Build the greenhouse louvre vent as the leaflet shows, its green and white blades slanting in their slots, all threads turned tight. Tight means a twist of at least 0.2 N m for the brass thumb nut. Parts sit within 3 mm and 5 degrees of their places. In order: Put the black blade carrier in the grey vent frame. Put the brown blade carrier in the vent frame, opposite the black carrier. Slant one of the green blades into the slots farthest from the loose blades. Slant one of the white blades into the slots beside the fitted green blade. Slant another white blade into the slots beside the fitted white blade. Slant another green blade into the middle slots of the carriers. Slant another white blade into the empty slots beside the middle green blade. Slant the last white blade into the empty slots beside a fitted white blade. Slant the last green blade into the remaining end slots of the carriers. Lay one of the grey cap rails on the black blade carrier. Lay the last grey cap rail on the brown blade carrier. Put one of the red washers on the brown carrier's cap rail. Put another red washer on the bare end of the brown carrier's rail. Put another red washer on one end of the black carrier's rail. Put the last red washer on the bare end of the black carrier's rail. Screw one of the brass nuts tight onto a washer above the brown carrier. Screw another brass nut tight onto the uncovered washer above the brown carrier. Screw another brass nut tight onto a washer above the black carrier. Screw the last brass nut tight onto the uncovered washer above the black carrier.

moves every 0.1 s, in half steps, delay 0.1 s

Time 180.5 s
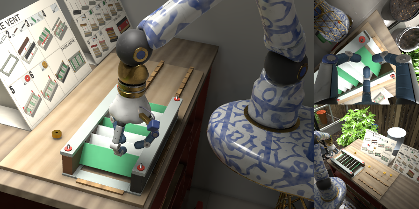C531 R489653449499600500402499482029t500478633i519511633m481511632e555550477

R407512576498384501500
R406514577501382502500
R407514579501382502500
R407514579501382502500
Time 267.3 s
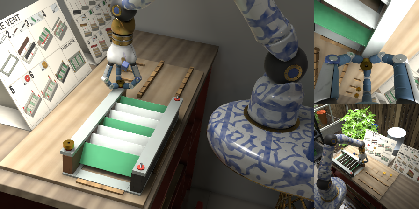C531 R481662537500600500408500539019t500482632i515507631m485510632e541553505

R500498500500558500500
R500498500500556500500i484498490m512485488
R502498499500542500500
R502498499500528500500
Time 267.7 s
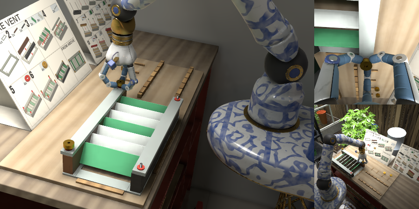C531 R481662537500600500430500572019t500482632i515506631m485511632e540554502

R502498499500522500500
R502498499500520500500
R502498499500520500500t500509495i484500491m511483488
R500500500500496500500
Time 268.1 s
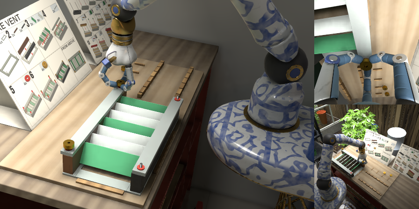C531 R481662537500600500442500581019t500482632i515506631m485511632e539554501

hold
hold
hold
hold
R502498499500494500500t500507496i489499494m509489492
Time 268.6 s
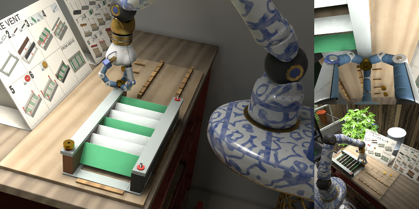C531 R481662537500600500439500579019t500482632i515507631m485510632e539554501

R502498499500486500500t500502499i496500499m503496498
R500498500500478500500t500499500i501500500m500500501
R500496500500474500500t500498500i501501500m499500500
R500492500500468500500i501501499m499500499
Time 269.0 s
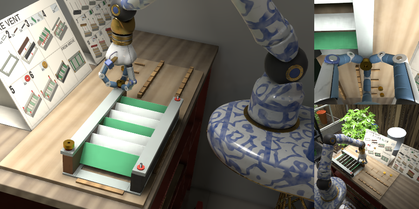C531 R481662537500600500431500573021t500481632i515507632m484511632e540554502

R500484500500466500500t500498499i502501499m499501499
R501472502500476500500m499501499
R500464509500486500500
R500468533498474501500i501501501
